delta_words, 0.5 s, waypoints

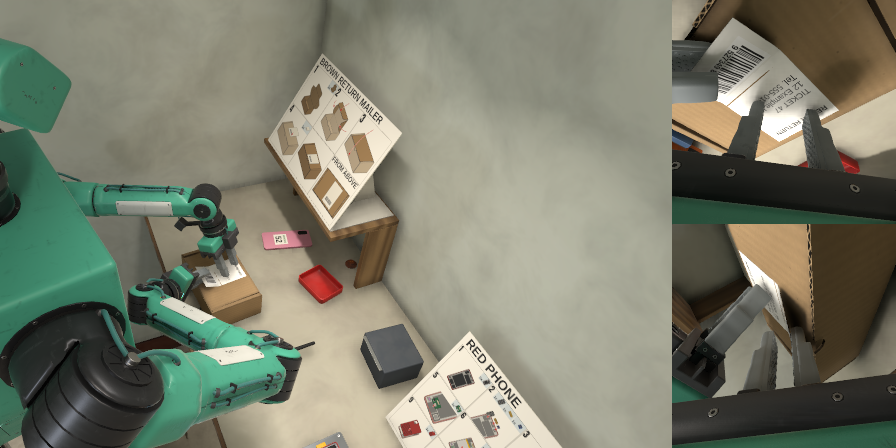R -214 1010 872, 42 41 81, -40 89 -24, 14. L -152 1014 918, 28 95 -10, 37 -1 93, 37. Camera 1106, 9 67 74, 99 -13 0

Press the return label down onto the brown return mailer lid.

R left 9 up 19 near 35 tipaway 0 open 1 L up 2 tipnear 1 tipleft 1 open 1
